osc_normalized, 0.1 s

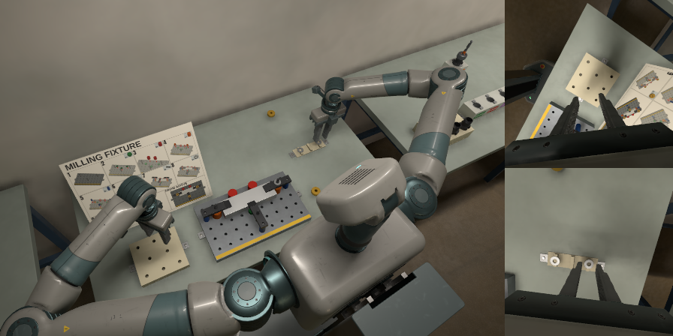R 527 -384 50, 0 0 -100, -9 -100 0, 33. L 406 349 158, 0 0 -100, 82 57 0, 48. Base. Camera -58 341 1136, 45 -31 -83, -51 -86 4

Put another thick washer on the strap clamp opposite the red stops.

[0.006, -0.004, -0.008, 0.000, 0.000, 0.000, 0.49, 0.000, 0.000, 0.000, 0.000, 0.000, 0.000, 0.25, 0.000, 0.000, 0.000]
